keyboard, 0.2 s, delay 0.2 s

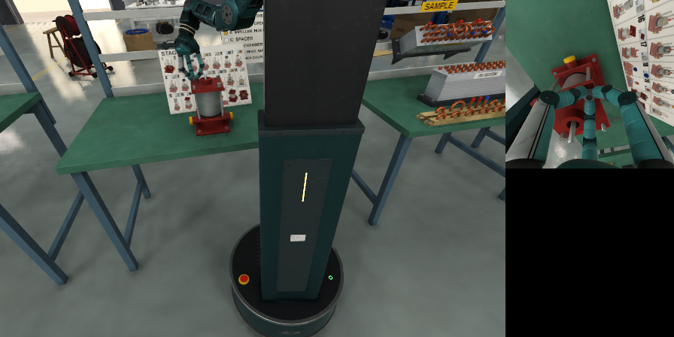R -262 336 1076, 3 100 3, 61 -4 79, 12, tips 0 -14 152, 11 7 152, -13 7 152. Base. Camera 1328, -2 62 79, 100 3 0

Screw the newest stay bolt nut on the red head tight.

> f1 e24 x12
